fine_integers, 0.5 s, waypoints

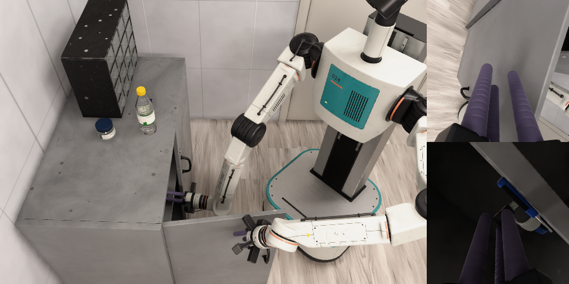R 688 -403 494, 57 -82 -6, -4 5 -100, 21. L 695 45 757, 12 -56 -82, -4 -83 56, 29. Camera 1137 406 1930, -43 -48 -76, -74 68 -1
68814,-40253,49375,-6165,19373,-18199,2126,69547,4498,75711,25410,-18,1642,2902

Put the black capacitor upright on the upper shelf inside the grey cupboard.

69538,-41285,48492,-6230,19387,-18122,13,69539,4518,75718,25414,-18,1639,2902
